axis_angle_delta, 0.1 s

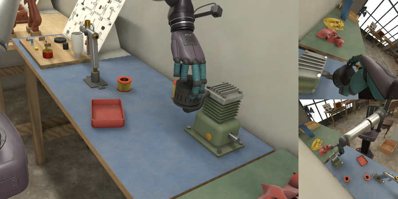R 558 -96 173, 1 0 -100, -42 -91 0, 76, tips 15 1 124, 23 92 125, 6 92 125, -10 40 66, -21 39 59. Camera 11 -554 507, 59 65 -48, 77 -63 8

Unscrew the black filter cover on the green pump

position: -0.1 0.2 -0.2; rotation: 0.01 0.04 -1.00 23.6; gripper: 7.3; thumb: 0.0 0.4 0.0; index: 0.0 -0.4 0.0; middle: 0.0 -0.4 0.0; ring: 0.0 0.0 0.0; little: 0.0 0.0 0.0
